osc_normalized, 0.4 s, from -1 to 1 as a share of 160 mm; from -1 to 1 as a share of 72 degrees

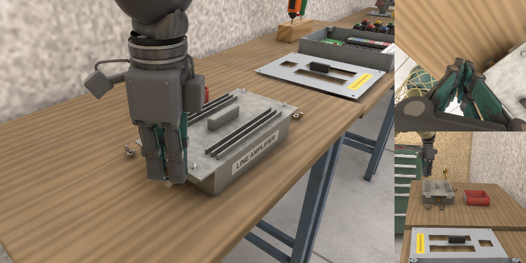R 671 -9 94, 0 0 -100, 33 -94 0, 3. Camera 466 253 352, 44 -73 -52, -86 -51 -1

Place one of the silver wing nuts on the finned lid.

[-0.066, -0.093, 0.114, -0.002, 0.000, 0.609, 1.00]
